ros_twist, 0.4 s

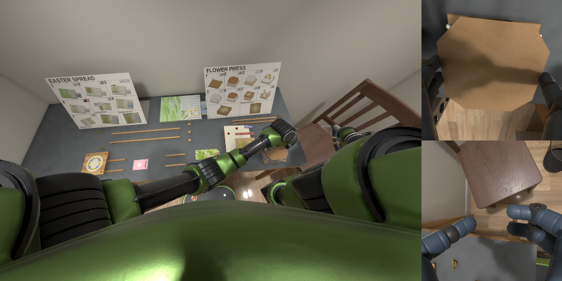R 327 -654 141, 24 -41 -88, -97 -13 -20, 34, tips 0 -26 130, 12 25 130, -12 24 130. L 339 -387 58, 0 0 -100, 1 -100 0, 121, tips 0 70 146, 12 -68 148, -12 -68 147. Base. Camera 92 -9 781, 41 -3 -91, -9 -100 0

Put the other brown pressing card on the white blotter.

right_twist: {linear: {x: 0.000, y: 0.000, z: 0.000}, angular: {x: 0.00, y: 0.00, z: 0.00}}
right_gripper: {position: 0.034}
right_thumb: {thumb_x: 0.000, thumb_y: 0.000, thumb_z: 0.000}
right_index: {index_x: 0.000, index_y: 0.000, index_z: 0.000}
right_middle: {middle_x: 0.000, middle_y: 0.000, middle_z: 0.000}
left_twist: {linear: {x: 0.001, y: 0.000, z: -0.051}, angular: {x: 0.00, y: 0.00, z: 0.00}}
left_gripper: {position: 0.106}
left_thumb: {thumb_x: 0.000, thumb_y: 0.000, thumb_z: 0.000}
left_index: {index_x: 0.000, index_y: 0.000, index_z: 0.000}
left_middle: {middle_x: 0.000, middle_y: 0.000, middle_z: 0.000}
cmd_vel: {linear: {x: 0.000, y: 0.000}, angular: {z: 0.000}}
